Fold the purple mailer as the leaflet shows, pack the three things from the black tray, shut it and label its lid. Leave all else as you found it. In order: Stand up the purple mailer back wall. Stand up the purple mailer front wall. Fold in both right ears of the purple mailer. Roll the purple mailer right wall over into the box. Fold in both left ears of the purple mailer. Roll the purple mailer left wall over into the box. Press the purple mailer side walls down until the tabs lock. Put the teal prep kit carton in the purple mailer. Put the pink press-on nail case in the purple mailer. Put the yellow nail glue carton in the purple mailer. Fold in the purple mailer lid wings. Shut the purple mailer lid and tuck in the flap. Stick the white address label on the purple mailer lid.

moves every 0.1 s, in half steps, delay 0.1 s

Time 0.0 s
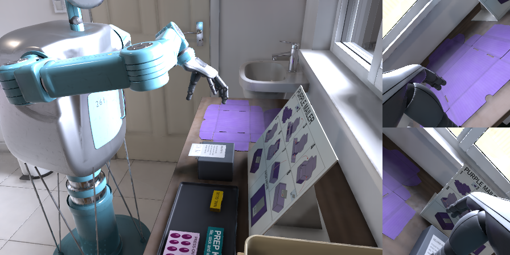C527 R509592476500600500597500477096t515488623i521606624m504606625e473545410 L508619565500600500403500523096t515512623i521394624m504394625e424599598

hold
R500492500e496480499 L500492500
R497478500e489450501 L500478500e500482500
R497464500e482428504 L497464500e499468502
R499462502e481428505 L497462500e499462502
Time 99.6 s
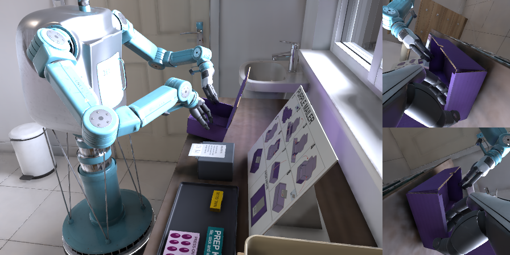C527 R510627498549587494517497598025t515528624i522568626m505567626e434591427 L522628558547587486521505598025t515472624i521432626m504434625e453598632

R480520493493502477500i499484495m500491497 L488520516497498475500i499517495m501508498
R493516490495500484500 L497516513498498483500i499517495
R509510484496500492500m500490497 L510508510502498491500i499518495
R526506479i499484495 L525504507502496497500i499518494
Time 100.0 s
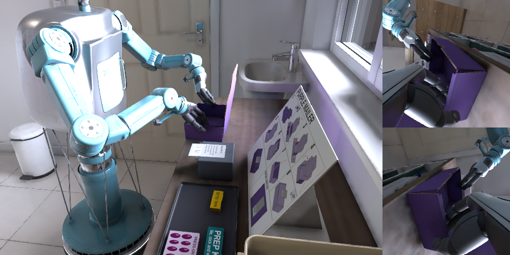C527 R506630499563577492516497599024t515528624i521567626m504566625e427596426 L519631559561577482522505597024t515472624i521433626m504434626e444600636

R534504478497500500500i499483495 L534504506
R537504478497498500500 L534504506503496500500
R538504476497498500500i499483495 L534502506503494500500i499518494
R535504477i499483495m501491497 L532502504m500507497
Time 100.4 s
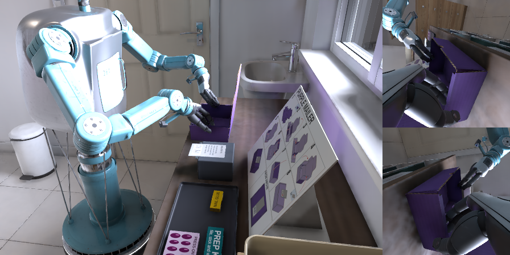C527 R512631498564576493515497599023t515528624i521567626m504566626e430594427 L523631558562576483521505598023t515472624i521433626m504435626e446601633

R533502477497500500500 L531502506504496498500i499519493
R523502480i500483495 L523504510504496498500
hold
Lm500506498
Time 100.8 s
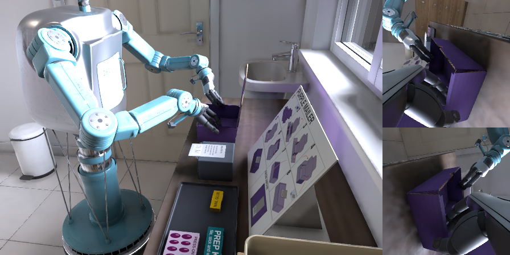C527 R519630497565576494513497599023t515528624i521566626m504565626e434592428 L528631556563576484519504598023t515472624i521434625m504436625e450601630

Ri499482494 Lm501505498
hold
R504506485t500495500i499487495m501496497 L506502512t500504500i500513495m501500499
R503506490i498488495m501497497 L506502509m500499499
R503504492i498489495m500499497 L504504505t500505500i500511495m500497499
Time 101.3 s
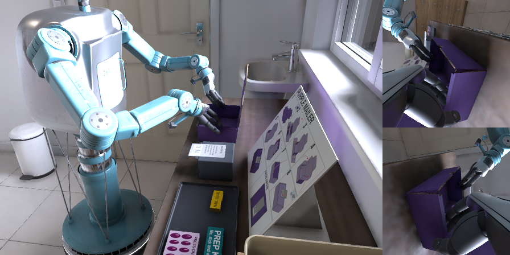C527 R519631497565576494513497599025t515526624i522566625m505565625e434592428 L529631556563576485519504598025t515474624i521433625m504434625e450601630

R502504497t500494500i499494496m500504498 L500504503t500506500i500507496m500493500
R504502498t500496500m500504499 L500502500t500504500i499507497
R502502501499500502500t500492500i500502499m500511501 L501500498t500508500i499500499m500489501
R502502501i500505500m500510502 L500500497500500500500i499497500
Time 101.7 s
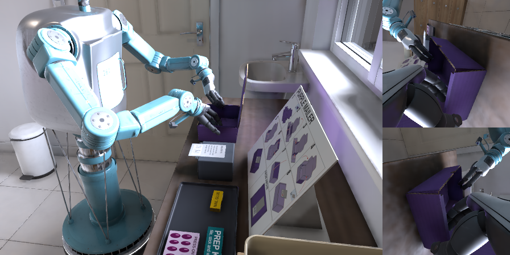C527 R520631497564576493514498599032t515520624i521566623m505569623e434592428 L529631556563576486518503598034t515480624i521434623m504428624e450602629

Ri500507501m499508502 Li500494501
Ri500509501 Li500492501
Ri500508502m500502501 Li501491502
Ri501506501 Li500493501
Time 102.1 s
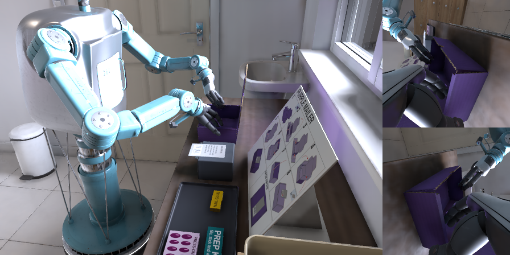C527 R520631497564576493514498599047t515515624i521574624m504578625e435592429 L529632555563576486518503598046t515485624i521427624m504421625e450602629

Li500495501
hold
R499500502 L498498499
Ri500501501
hold
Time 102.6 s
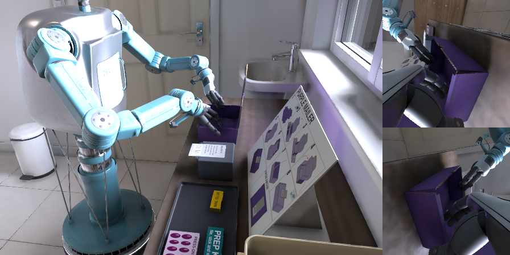C527 R520631497564577493514498599049t515515624i521579625m504579625e435592429 L528631555563576486518503598050t515486624i521421625m504421625e450602629

hold
R500490500501500511500 L499490502501500511500
R500482500504502521500 L500480503504502521500
R502476501505502524500 L503476502506502525500
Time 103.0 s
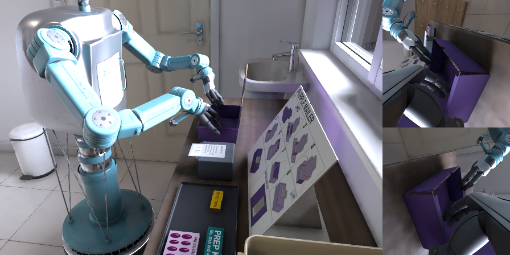C527 R519630497560580493514498599050t515515624i521580626m504579625e436592429 L528630555559580486518503598050t515486624i521421625m504421625e451601629

R502476501505502526500 L503476500505502526500
R502476501505502526500 L503476500504502528500
R502478501505502526500t500503500i500497500m500497500 L503478500505502526500t500497500i500503500m500502500
R498486499504502521500t501504500m500498500 L503486502504502521500t500496500i500502500m500501500
